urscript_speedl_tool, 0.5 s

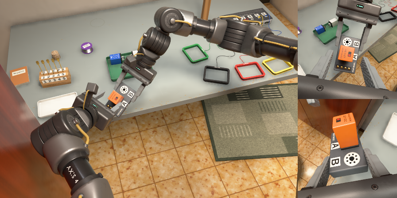R -98 692 574, -52 76 -39, -81 -29 51, 65. L -137 630 492, 33 51 80, 81 29 -52, 57. Camera 828, -2 79 62, 100 2 0

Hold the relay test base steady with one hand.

speedl(in_tool([0.000, 0.000, 0.000, 0.00, 0.00, 0.00]), a=5) # right
rq_move(128) # right
speedl(in_tool([-0.008, 0.000, 0.034, 0.00, 0.00, 0.00]), a=5) # left
rq_move(142) # left
